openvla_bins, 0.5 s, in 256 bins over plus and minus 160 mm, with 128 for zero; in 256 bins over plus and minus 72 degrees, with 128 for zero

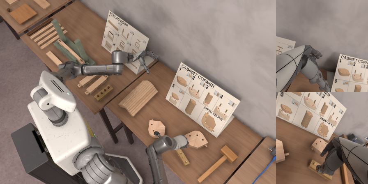R 238 313 1527, 10 52 85, 89 -43 16, 20, tips 14 24 134, 17 74 135, 7 46 80, -11 43 72. L 92 -171 1624, 75 59 31, -44 79 -44, 104, tips 9 10 133, 25 -112 135, 6 -113 135, -11 -113 131. Camera 1572, -10 -52 -85

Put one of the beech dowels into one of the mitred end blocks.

128 131 133 128 128 128 0 129 142 125 130 114 125 128 128 126 128 129 126 128 128 128 128 128 128 255 128 128 128 128 128 128 128 128 128 128 128 128
